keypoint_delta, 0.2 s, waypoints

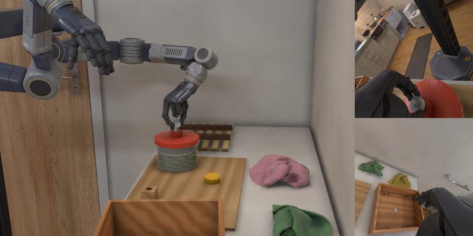R -208 194 1099, 0 100 0, 85 0 -53, 96, tips 15 -12 123, 21 106 124, 4 106 125, -13 107 122, -28 104 102. L -20 473 1562, 0 100 0, 87 0 49, 22, tips 16 -28 124, 24 -65 125, 6 -65 125, -10 -43 56, -22 -42 50. Base. Camera 639, -1 28 96, 100 3 0

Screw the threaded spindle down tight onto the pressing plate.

R500500500 L501500500488500494512500504t500501500i500499500m500499500r500500500l500500500 B500501500
